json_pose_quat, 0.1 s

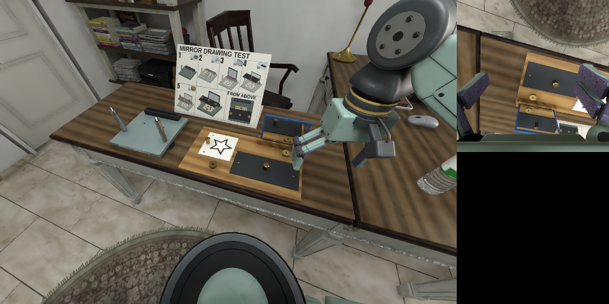R 473 -196 218, 0 0 -100, 0 100 0, 120. Base. Camera 233 3 519, 66 4 -75, 6 -100 0
{"arm": {"position": [0.473, -0.196, 0.218], "rotation": [0.000, 0.000, 1.000, 0.001], "gripper": 0.120}, "base": [0.000, 0.000, 0.000]}

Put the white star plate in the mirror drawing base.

{"arm": {"rotation": [0.000, 0.000, 1.000, 0.000]}, "base": [0.005, 0.015, 0.000]}
